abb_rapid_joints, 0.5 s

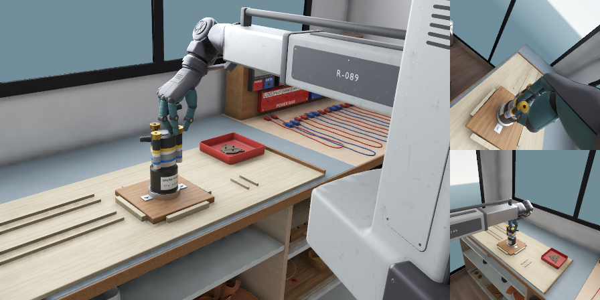R joints -17 89 176 36 -94 -95, 617 287 199, 0 -2 -100, -40 92 -1, 17, tips 15 31 121, 24 63 123, 6 64 123, -8 30 74, -16 30 64. Torso joints 710. Base. Camera -399 533 572, 87 -31 -38, -32 -95 3
MoveAbsJ [-17.1,89.2,176.2,36.1,-93.7,-95.4], vmax, fine, tool0;
g_MoveTo 17.3;
Set_thumb [14.7,31.2,121.4];
Set_index [23.6,62.5,122.8];
Set_middle [6.2,64.4,123.1];
Set_ring [-8.1,29.8,73.6];
Set_little [-16.3,30.3,64.4];
Set_torso [709.7];
Set_base [0.0,0.0,0.0];

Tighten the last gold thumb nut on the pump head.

MoveAbsJ [-21.9,89.0,61.1,16.4,-56.1,-28.9], vmax, fine, tool0;
g_MoveTo 2.0;
Set_thumb [16.6,44.6,117.1];
Set_index [22.6,56.4,120.7];
Set_middle [6.2,55.7,119.7];
Set_ring [-8.0,27.9,66.4];
Set_little [-15.8,29.7,60.2];
Set_base [0.0,-0.2,0.0];
